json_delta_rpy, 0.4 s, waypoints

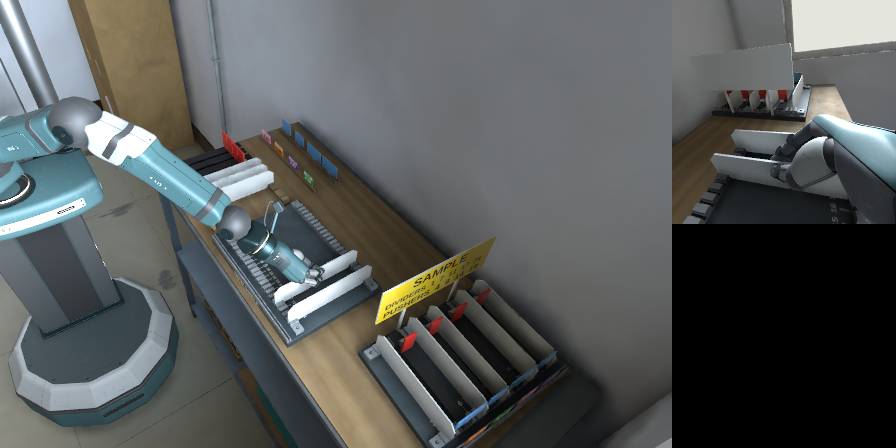R 643 535 86, 2 72 -69, 99 -11 -9, 0, tips 15 40 123, 23 52 125, 7 53 124. Base. Camera 1183 122 948, -53 45 -72, 59 81 7

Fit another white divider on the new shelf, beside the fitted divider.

{"arm": {"position": {"x": -0.4, "y": -0.3, "z": -3.5}, "rotation": {"roll": -0.6, "pitch": 0.5, "yaw": 0.0}, "thumb": {"thumb_x": -0.2, "thumb_y": -1.0, "thumb_z": 0.0}, "index": {"index_x": 0.2, "index_y": 0.7, "index_z": 0.0}, "middle": {"middle_x": 0.1, "middle_y": 0.8, "middle_z": 0.1}}, "base": {"forward": -0.2, "left": 0.0, "turn_left": 0.0}}
